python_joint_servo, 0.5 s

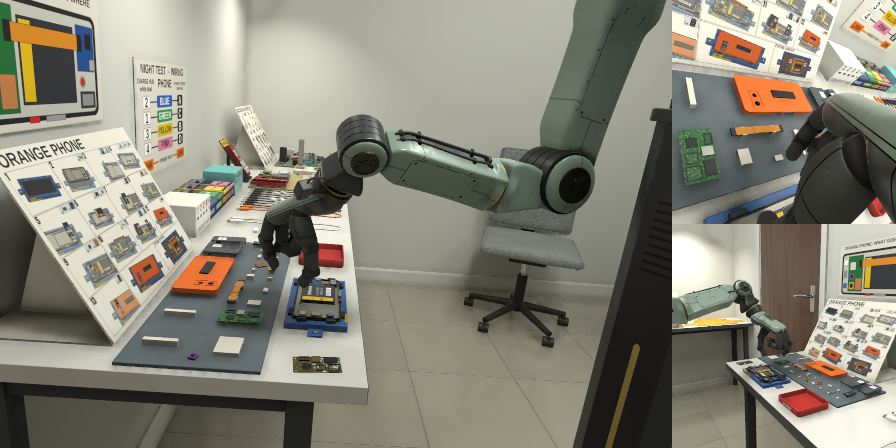R joints -76 3 100 -32 -84 60, 292 442 73, 0 0 -100, 97 25 0, 39, tips 20 15 144, 20 94 139, 8 53 89, -14 48 79. Torso joints 700. Base. Camera -387 771 376, 82 -50 -27, -50 -86 8
arm.servo_j([-1.327, 0.061, 1.740, -0.563, -1.471, 1.040])
arm.gripper.move(0.039)
arm.move_thumb(0.020, 0.015, 0.144)
arm.move_index(0.020, 0.094, 0.139)
arm.move_middle(0.008, 0.053, 0.089)
arm.move_ring(-0.014, 0.048, 0.079)
torso.move(0.700)
base.move(0.000, 0.000, 0.000)

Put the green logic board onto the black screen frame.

arm.servo_j([-1.380, 0.183, 1.587, -0.630, -1.611, 1.288])
arm.gripper.move(0.014)
arm.move_thumb(0.022, 0.032, 0.129)
arm.move_index(0.023, 0.078, 0.130)
